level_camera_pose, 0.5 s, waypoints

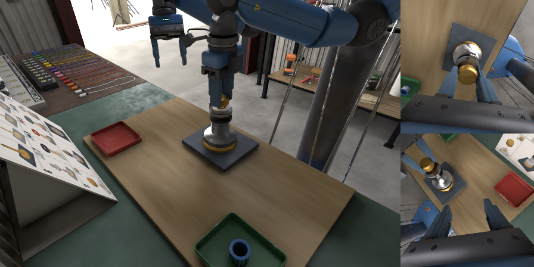R -91 225 655, 11 82 -56, -98 0 -18, 66. L 45 273 514, 0 100 0, 62 0 79, 39. Base. Camera 441, -2 60 80, 100 3 0
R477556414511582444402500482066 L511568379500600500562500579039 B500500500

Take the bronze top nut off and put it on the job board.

L511568379500600500536500593028
